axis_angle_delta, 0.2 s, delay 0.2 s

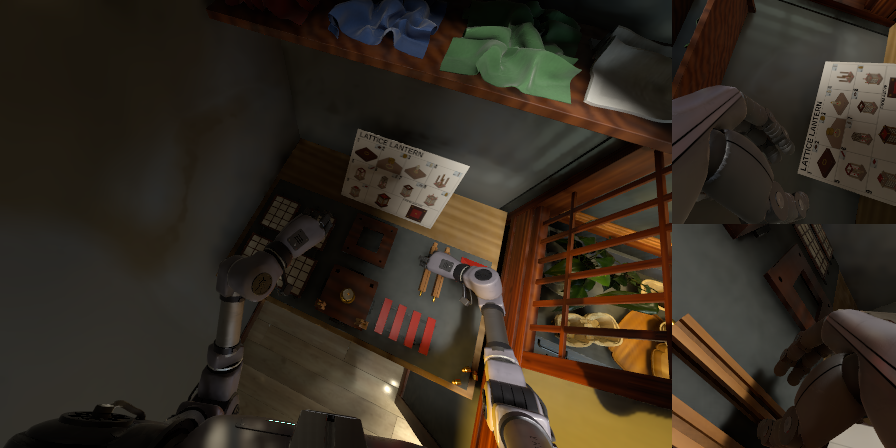R 440 -333 57, 33 -9 -94, 28 96 0, 43, tips 15 18 125, 23 76 125, 5 75 125, -11 40 66, -27 38 59. L 434 92 372, 71 2 -70, -43 80 -41, 38, tips 15 -20 124, 23 -73 125, 5 -73 126, -11 -40 66, -27 -38 59. Base. Camera 215 7 949, 36 5 -93, 13 -99 0

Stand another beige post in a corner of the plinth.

right position: 0.0 0.0 0.0; gripper: 4.2; thumb: 0.0 0.0 0.0; index: 0.0 0.0 0.0; ring: 0.0 0.0 -0.1; little: 0.0 0.0 0.0
left position: 3.9 1.2 1.9; rotation: -0.57 -0.45 0.68 11.1; gripper: 3.7; thumb: 0.0 0.0 0.0; index: 0.0 0.0 0.0; middle: 0.0 0.0 0.0; ring: 0.0 0.0 0.0; little: 0.0 0.0 0.0
base: 0.0 0.0 0.0
